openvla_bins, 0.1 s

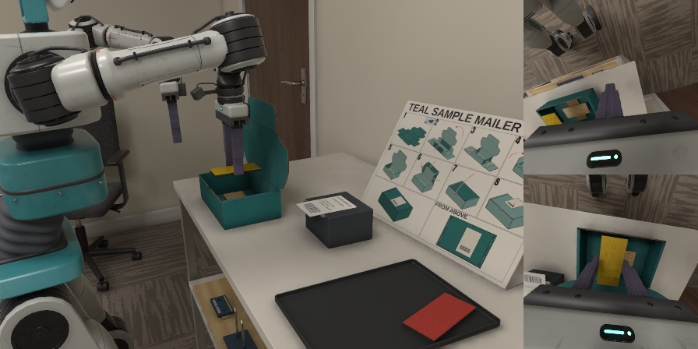R -70 -21 1105, 4 95 32, -36 -28 89, 54. L -250 -107 1274, 9 96 27, -18 -25 95, 0. Base. Camera 462, -5 -94 -33

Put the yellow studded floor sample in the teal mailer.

128 133 135 128 128 128 88 128 128 128 128 128 128 0 128 128 128
